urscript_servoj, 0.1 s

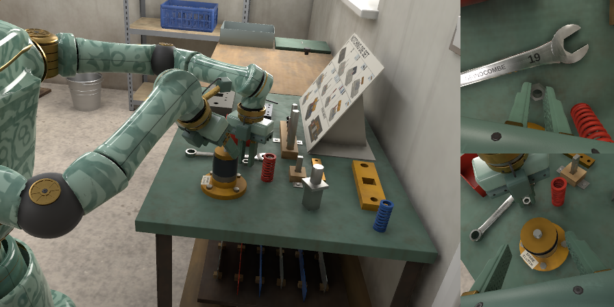R joints 92 -1 -64 79 -143 86 -15, 598 159 118, 29 57 -77, 89 -46 0, 74. L joints 100 38 -80 70 120 -114 -40, 647 289 19, -1 1 -100, 95 -32 -1, 18. Torso joints 171. Base. Camera 743 -623 535, -13 87 -48, 98 19 7
servoj([1.6121, -0.0180, -1.1172, 1.3799, -2.4915, 1.5096, -0.2665]) # right
rq_move(83) # right
servoj([1.7388, 0.6654, -1.4043, 1.2221, 2.0975, -1.9909, -0.6955]) # left
rq_move(213) # left
set_torso([0.171])
set_base([0.000, 0.000, 0.0000])

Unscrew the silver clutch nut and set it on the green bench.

servoj([1.6150, -0.0426, -1.1188, 1.3413, -2.4902, 1.4940, -0.2719]) # right
servoj([1.7131, 0.6627, -1.4000, 1.2170, 2.0664, -1.9616, -0.7118]) # left
rq_move(255) # left
